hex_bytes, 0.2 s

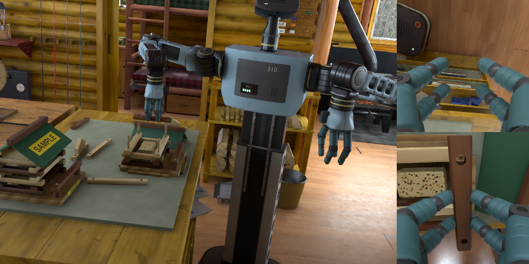R -131 463 1434, 1 100 7, 10 -7 99, 15, tips 18 -17 130, 19 15 129, -19 16 129, -19 -16 129. L 393 393 996, 0 100 0, 2 0 -100, 32, tips 19 24 131, 19 -24 131, -19 -24 131, -19 24 131. Base. Camera 629, 3 34 94, 100 -8 0

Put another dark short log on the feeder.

7FF7FC84481780F801FEF800800800800800800800800800800800800800800800800800800B6F800800800800800800800800800800800800800800800
